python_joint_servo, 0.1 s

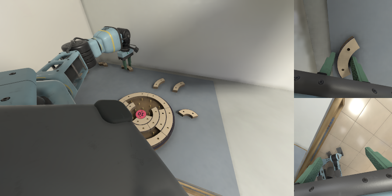R joints 152 74 -90 129 -68 105 -112, 376 -328 181, 0 0 -100, -17 -99 0, 110. L joints 119 68 -81 46 -94 90 -92, 511 695 28, 1 0 -100, -93 -35 -1, 40. Torso joints 270. Base. Head 52 47. Camera 204 63 410, 42 54 -73, 79 -62 0
right.servo_j([2.649, 1.285, -1.570, 2.248, -1.186, 1.825, -1.960])
right.gripper.move(0.110)
left.servo_j([2.085, 1.190, -1.420, 0.801, -1.636, 1.576, -1.600])
left.gripper.move(0.040)
torso.move(0.270)
base.move(0.000, 0.000, 0.000)
head.move(0.908, 0.819)

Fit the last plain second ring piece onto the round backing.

left.gripper.move(0.024)
